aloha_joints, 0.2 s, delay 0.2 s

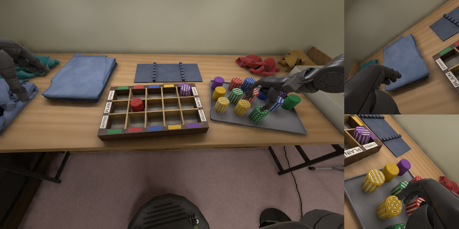R joints 117 96 -98 121 82 -64 20, 425 -415 112, 0 0 -100, 99 12 0, 57, tips 15 11 124, 24 83 125, 6 83 125, -10 41 66, -21 39 59. L joints 100 61 -57 113 75 -97 46, 496 283 237, 0 0 -100, -100 0 0, 96, tips 15 12 123, 21 -106 124, 4 -106 125, -13 -107 122, -28 -104 102. Torso joints 182. Base. Head -11 43. Camera 153 -17 466, 59 -14 -79, -19 -98 3
[1.739, 1.065, -0.990, 1.967, 1.301, -1.685, 0.800, 1.00, 0.015, 0.012, 0.123, 0.021, -0.106, 0.124, 0.004, -0.106, 0.125, -0.013, -0.107, 0.122, -0.028, -0.104, 0.102, 2.047, 1.674, -1.706, 2.105, 1.425, -1.123, 0.348, 0.60, 0.015, 0.011, 0.124, 0.024, 0.083, 0.125, 0.006, 0.083, 0.125, -0.010, 0.041, 0.066, -0.021, 0.039, 0.059, 0.182, 0.000, 0.000, 0.000, -0.197, 0.753]

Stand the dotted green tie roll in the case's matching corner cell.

[1.740, 1.066, -0.993, 1.968, 1.300, -1.683, 0.800, 1.00, 0.015, 0.012, 0.123, 0.021, -0.106, 0.124, 0.004, -0.106, 0.125, -0.013, -0.107, 0.122, -0.028, -0.104, 0.102, 2.138, 1.766, -1.820, 2.034, 1.432, -1.105, 0.211, 0.60, 0.015, 0.011, 0.124, 0.024, 0.083, 0.125, 0.006, 0.083, 0.125, -0.010, 0.041, 0.065, -0.021, 0.039, 0.059, 0.182, 0.000, 0.000, 0.000, -0.197, 0.753]
